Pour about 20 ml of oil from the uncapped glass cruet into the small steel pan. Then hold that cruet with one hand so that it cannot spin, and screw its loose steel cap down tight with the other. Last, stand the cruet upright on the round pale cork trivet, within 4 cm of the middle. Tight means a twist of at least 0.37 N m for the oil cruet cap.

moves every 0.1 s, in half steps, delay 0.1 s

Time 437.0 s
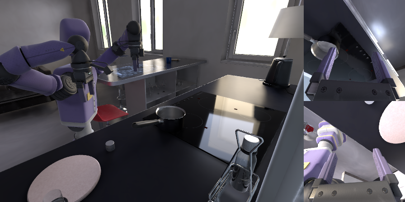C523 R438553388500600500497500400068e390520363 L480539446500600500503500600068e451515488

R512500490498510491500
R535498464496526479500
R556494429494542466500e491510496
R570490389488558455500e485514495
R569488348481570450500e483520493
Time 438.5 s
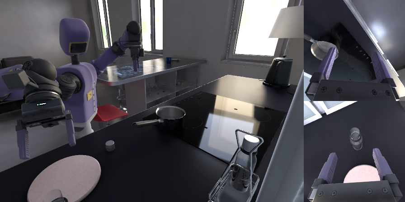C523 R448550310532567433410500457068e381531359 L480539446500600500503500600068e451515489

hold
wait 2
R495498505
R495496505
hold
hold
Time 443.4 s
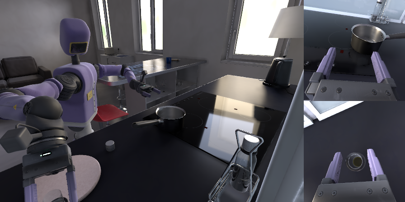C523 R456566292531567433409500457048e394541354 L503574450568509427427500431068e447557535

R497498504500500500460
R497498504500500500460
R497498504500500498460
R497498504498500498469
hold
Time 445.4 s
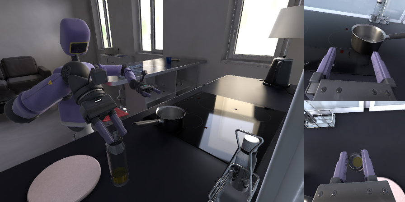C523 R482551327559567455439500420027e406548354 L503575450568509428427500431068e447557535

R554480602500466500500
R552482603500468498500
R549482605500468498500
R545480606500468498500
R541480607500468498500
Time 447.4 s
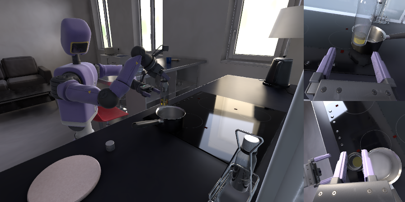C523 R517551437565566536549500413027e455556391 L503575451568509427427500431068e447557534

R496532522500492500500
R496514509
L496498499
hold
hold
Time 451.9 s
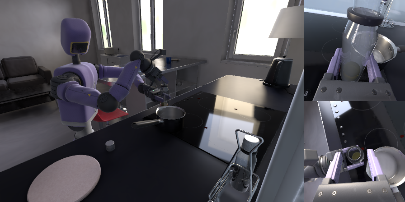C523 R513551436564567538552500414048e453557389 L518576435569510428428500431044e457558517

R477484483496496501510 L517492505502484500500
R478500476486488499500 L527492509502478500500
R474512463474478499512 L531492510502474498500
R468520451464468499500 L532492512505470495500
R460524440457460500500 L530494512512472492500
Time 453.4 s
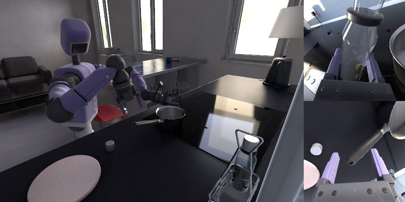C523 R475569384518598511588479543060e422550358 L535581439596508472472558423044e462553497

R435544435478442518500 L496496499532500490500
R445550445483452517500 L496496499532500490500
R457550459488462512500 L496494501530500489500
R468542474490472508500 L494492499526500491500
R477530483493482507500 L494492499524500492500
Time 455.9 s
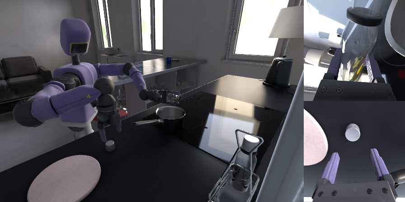C523 R460584370500600501560499580060e407550354 L534575438597502475493598480044e462546492

L497474504530500489500
L495474503529500489500
L494474499529500489500
L496478499524500492500
L496482499515500495500
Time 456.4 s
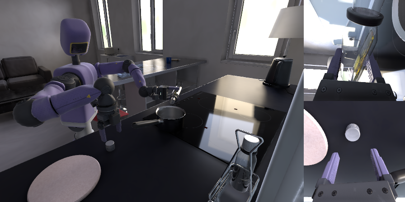C523 R460584369500600501560499580060e407550354 L534569438597499475502600507044e462541492

L496488501509500496500
L496492501507500497500
hold
hold
hold
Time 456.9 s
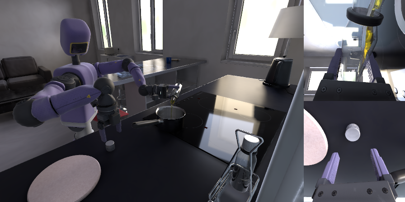C523 R460584370500600501560499580060e407550354 L534567438597499475505599512044e461540491

hold
hold
hold
hold
hold
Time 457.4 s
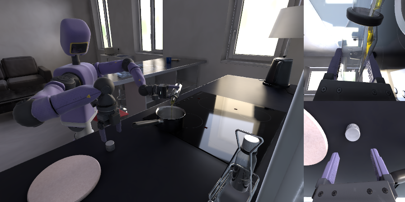C523 R460584370500600501560499580060e407550354 L534567438597499475504599512044e461540491

hold
hold
hold
hold
hold
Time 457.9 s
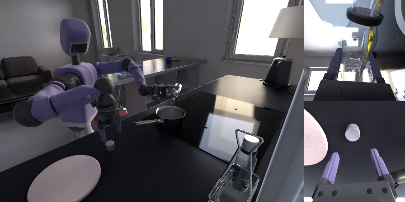C523 R460584370500600501560499580060e407550354 L534567438597499475504599512044e461540491

hold
hold
hold
hold
hold
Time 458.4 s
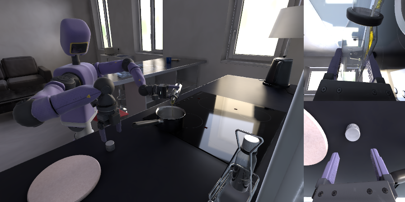C523 R460584370500600501560499580060e407550354 L534567438597499475504599512044e461540491

hold
hold
hold
hold
hold
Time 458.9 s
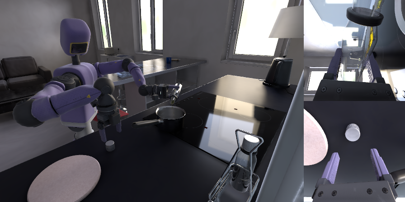C523 R460584370500600501560499580060e407550354 L534567438597499475504599512044e461540491

L497498504498500500500
L497504506491500502500
L499512506483500505500
L499518506476500508500
L499520506472500509500
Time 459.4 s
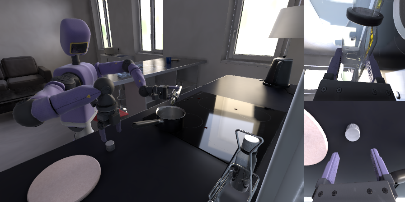C523 R460584370500600501560499580060e407550354 L534570438597500475500600501044e462543492

L497522506470500511500
L495522503470500511500
L496520501470500511500
L496516499468500510500
L496514501468500510500
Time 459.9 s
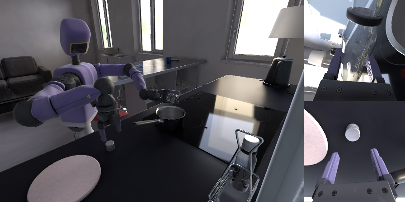C523 R460584370500600501560499580060e407550354 L534576438597503475489595472044e462549494

L495514503470500509500
L495510503476500508500
L497506504480500507500
hold
hold
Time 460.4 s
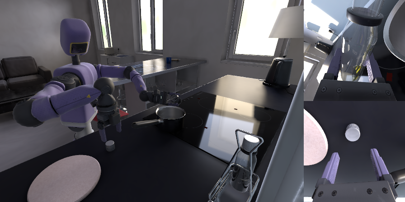C523 R460584370500600501560499580060e407550354 L534579438596505474483587453044e462553495

hold
hold
hold
hold
hold
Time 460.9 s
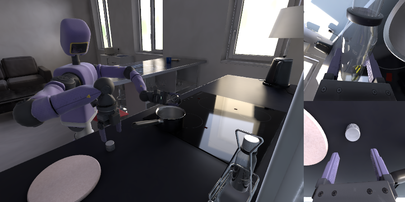C523 R460584370500600501560499580060e407550354 L534579438597505474483587453044e462553495

hold
hold
hold
R495508505 L497500504491500502500
R491518506500500500495 L497502506485500505500
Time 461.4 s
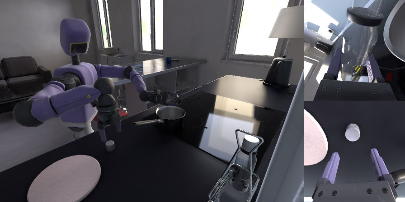C523 R460585370500600501560499580060e407550354 L534579438596505474482585451044e462553495

R491524506 L497502506480500507500
R491526506498500500492 L497502506474500507500
R489528506 L497502506470500509500
R486532508 L497502506468500510500
R488528508 L499500508465500512500
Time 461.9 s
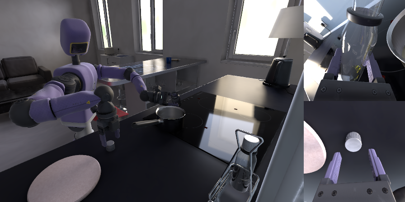C523 R458593371500600500560500580052e404550354 L535581439596507473475569432044e462557498

R491524506502500500496 L499496506463500511500
R491520506 L497496506465500512500
R491518504 L497496506466500510500
R493514505 L499496506466500510500
R495512505498500500460 L499496508468500510500
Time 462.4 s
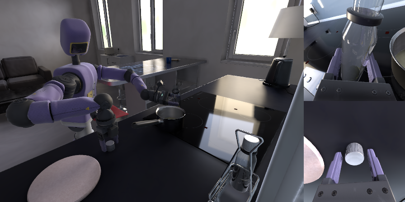C523 R456599372500600501560500580048e403550354 L535580440595509470469539413044e461560501

R495506503498500500460 L497498507472500509500
R496500501500500500467 L497498506476500508500
L499498506481500505500
R498500502 L497498504487500504500
L497498504e501496494
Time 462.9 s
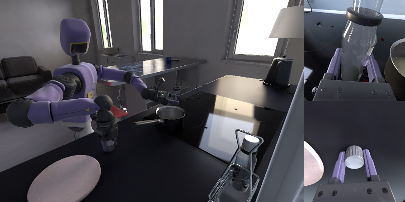C523 R456600372500600500560500580032e403550354 L535581441594510468467518408044e460562503

hold
L498498502500500500500
hold
hold
hold
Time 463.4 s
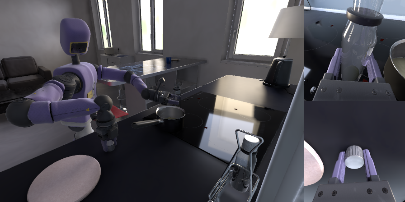C523 R456600372500600500560500580032e403549354 L535581441594510468467518407044e461562503

hold
hold
hold
hold
hold
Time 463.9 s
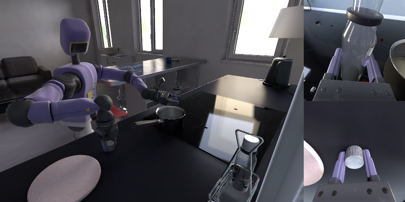C523 R456600372500600500560500580032e403549354 L535581441594510468466518407044e461562503

hold
hold
R498484502 L484490499496504501500
R499466504 L473482493491510502500
R504452511500496500500 L461476489487516504500
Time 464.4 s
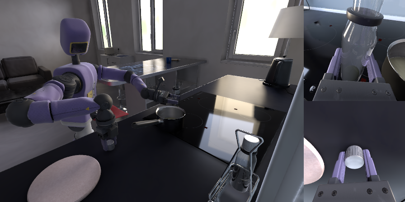C523 R456597372500600500560500580032e403549354 L533579440593510464463515408044e460561505

R512448521500492500500 L450476484485522505500
R522446533500488500500 L437486480484526507500
R532448545500484500500 L429498477486530508500
R539450554500482500500 L422508473491534504500
R543452561500480500500e588504531 L418512472495534503500
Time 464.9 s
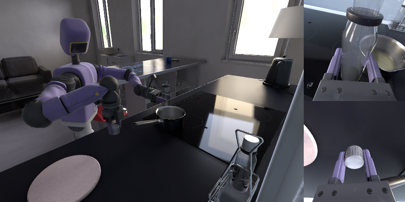C523 R464583381499600500550500587032e417552356 L516577435580510441441501419044e458562515

R543454565500478500500e583486536 L421514475498532502500
R540452567500476498500e574470538 L429514477500530500500
R538452568500478498500e566460541 L441512481500524500500
R536452568500478498500e560452548 L452510487500518500500e498504502
R534452569500478498500e552446550 L463508491500514500500e495508505
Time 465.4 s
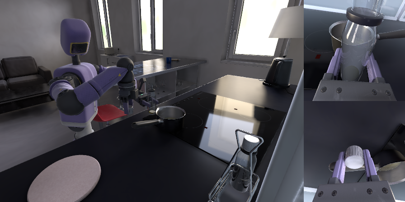C523 R476570399499600500530500595032e436544366 L498581429564510424424500436044e455564519

R534454569500478500500e545442555 L471506494500512500500e495512503
R531452571500478500500e539440562 L482502497e498506502
R529452571500478498500e532442567 Le500502498
R528452568500478498500e526444570 L496498501500502500500
R526452566502478498500e524452576
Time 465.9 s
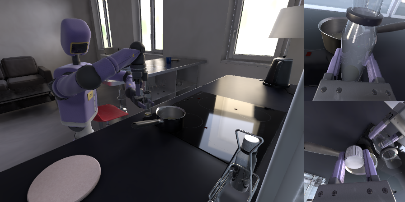C523 R486557417499600499509501600032e446527383 L495582428560510420420500440044e454566520

R525458562502480498500e522468575
R522468555500482498500e519482571
R516480546500484498500
R510492534502486498500
R505508519
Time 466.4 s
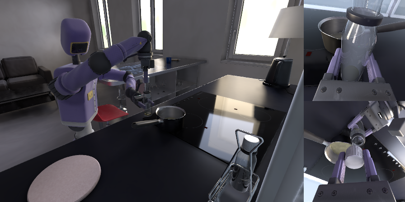C523 R492549431499600500493500600032e450521399 L495582429559511420420500440044e454566520

R499518506500498500500
R496514499
hold
hold
hold
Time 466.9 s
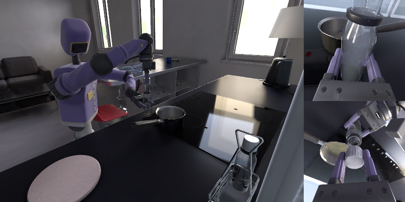C523 R493552431499600500492500600032e451523398 L495582428559511420420500440044e454566520

hold
L498498500
R494500497 L498500498
hold
R496500499
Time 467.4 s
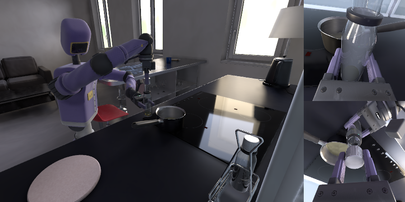C523 R493552431499600500492500600032e451523398 L495582428559511420420500440044e454566520

hold
hold
hold
R494504499
R494510499
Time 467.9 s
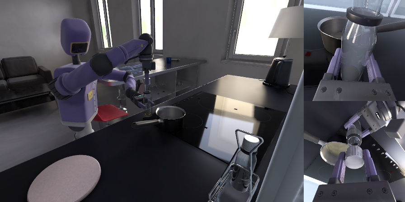C523 R493553431499600500492500600032e451523398 L495582428559511420420500440044e455566520

R496512499
R496510499
R496510499
R496510499
R496510499
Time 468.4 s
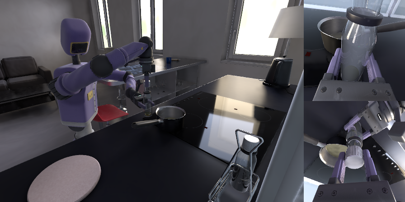C523 R493556431499600500492500600032e451525396 L495582428559511420420500440044e455566520

R496510501
R496510501
R496510499
R496510499
R496510501
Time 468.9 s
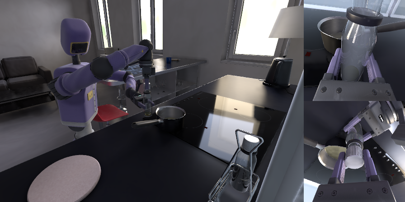C523 R492559431499600500492500600032e451526395 L495582428559511420420500440044e455566520

R496510501
R496510499
R496510499
R496510499
R496498499500500500500 L498496502
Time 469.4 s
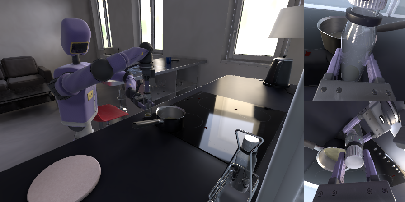C523 R492561431500600501492499600032e452527394 L495583428559511420420500440044e454566520

hold
hold
hold
hold
hold
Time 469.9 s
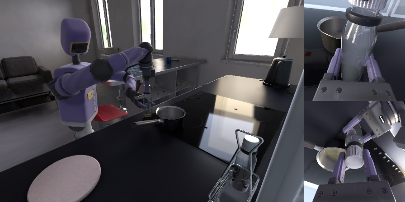C523 R492561431500600501492499600032e452527394 L495583428559511420420500440044e455566520

R496500499498524502500
R496500499498550502500
R496500499498576502500
R496500499498596502500e500496508
R494500499498606502500
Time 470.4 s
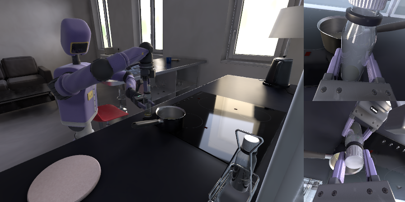C523 R493561431499600501545499589032e451527394 L495583428559511420420500440044e455566520

R494500499498608502500e500490510 L496498501
R496500499499608504500
R496500499499608504500
R496500501497606504500e500492512
R494500501497606504500
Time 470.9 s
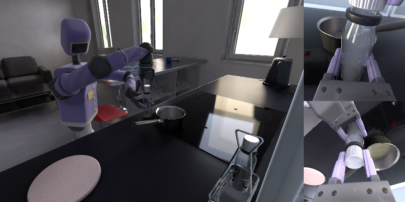C523 R493561431499600502600501508032e450524394 L495583428559511420420499440044e454566520

R494498501499608504500
R496500499499608504500e498492510
R496500499499608504500
R496498499500606502500
R494500501500606502500
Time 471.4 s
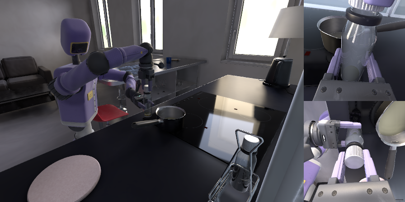C523 R493561431500600502558501419032e449521395 L495583428559511420420500440044e454566520

R496500499499608504500e498490512
R496500499501608504500
R496498501500608502500
R496500501500606502500e497490514
R496500501500604502500
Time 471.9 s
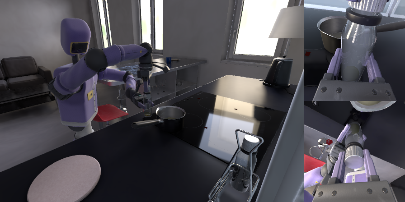C523 R493562431500600502461501408032e447517396 L495583428559511420420500440044e454566520

R496498501500588502500
R496500499500568500500
R496500499500548500500
R496500499500534500500
R496498501500526500500
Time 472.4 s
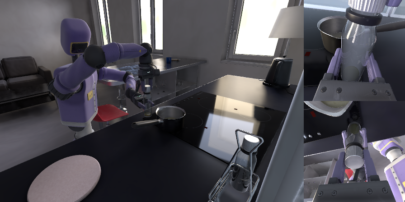C523 R493562431500600501416501446032e446516397 L495583428559511420420500440044e454566520

R496498501500522500500e500496510
R496500501500520500500
R496500499500520500500 L498498500
R496500499500520500500e508514500
R496500499500520500500
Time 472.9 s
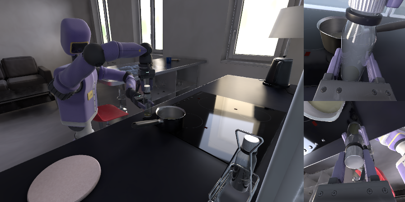C523 R492562431500600501407500463032e446515398 L495583428559510420419500441044e454566520

R498500500502522500500
R496498501500522500500
R496500501500520498500 L498498502500498502500
R496500501500520498500
R498500500500518500500
